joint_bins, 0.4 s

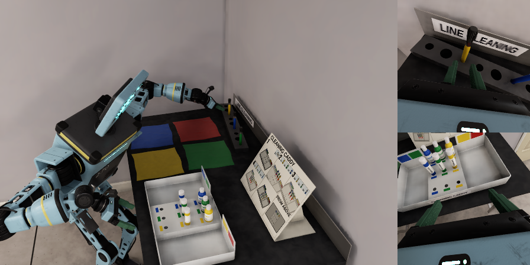R joints 128 87 -83 136 -91 50 -166, 468 -271 153, 61 48 -64, 62 -78 0, 110. L joints 109 117 -87 94 -122 35 -134, 337 838 89, 55 61 -57, 74 -67 -1, 28. Torso joints 340. Base. Camera 1242 -1085 1216, -42 74 -53, 88 48 -2

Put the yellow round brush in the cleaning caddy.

128 127 128 128 128 128 129 255 127 124 127 123 129 126 127 66 128 128 128 128
